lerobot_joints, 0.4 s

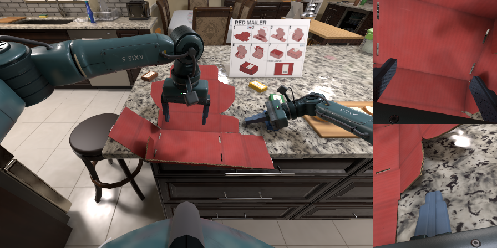R joints 69 49 -82 59 -33 66 -94, 571 -242 937, 15 86 -48, 99 -17 0, 0. L joints 97 13 -90 85 -85 92 -113, 471 3 1036, 4 1 -100, 9 100 1, 100. Torso joints 415. Base. Head 0 43. Camera 110 1 1348, 73 0 -68, 0 -100 0
{"right_j1.pos": 68.7, "right_j2.pos": 49.3, "right_j3.pos": -82.4, "right_j4.pos": 59.0, "right_j5.pos": -33.1, "right_j6.pos": 66.4, "right_j7.pos": -93.9, "right_grip.pos": 0, "left_j1.pos": 97.4, "left_j2.pos": 13.2, "left_j3.pos": -90.3, "left_j4.pos": 85.2, "left_j5.pos": -85.0, "left_j6.pos": 91.7, "left_j7.pos": -113.0, "left_grip.pos": 91, "t1.pos": 415.1, "forward.pos": 0.0, "left.pos": 0.0, "turn_left.pos": 0.0, "pan.pos": 0.0, "tilt.pos": 43.0}

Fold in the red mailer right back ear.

{"right_j1.pos": 68.4, "right_j2.pos": 48.8, "right_j3.pos": -82.3, "right_j4.pos": 58.4, "right_j5.pos": -32.9, "right_j6.pos": 66.8, "right_j7.pos": -94.5, "right_grip.pos": 0, "left_j1.pos": 96.1, "left_j2.pos": 13.1, "left_j3.pos": -91.1, "left_j4.pos": 85.1, "left_j5.pos": -86.2, "left_j6.pos": 90.5, "left_j7.pos": -113.1, "left_grip.pos": 91, "t1.pos": 414.5, "forward.pos": -0.1, "left.pos": 0.0, "turn_left.pos": 0.0, "pan.pos": 0.0, "tilt.pos": 43.0}
